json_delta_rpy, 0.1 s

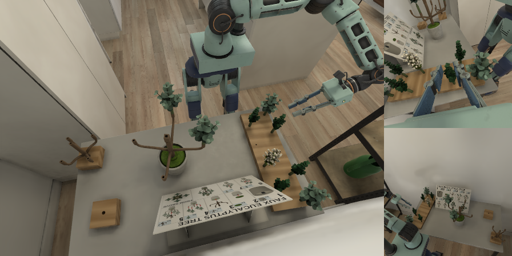R 393 249 213, -4 -85 -53, -100 4 1, 31. Base. Camera 756 -263 843, -51 8 -86, 21 98 -3

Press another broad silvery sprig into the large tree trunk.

{"arm": {"position": {"x": -13.1, "y": 14.7, "z": -12.5}, "rotation": {"roll": 0.1, "pitch": -0.2, "yaw": 0.8}}}
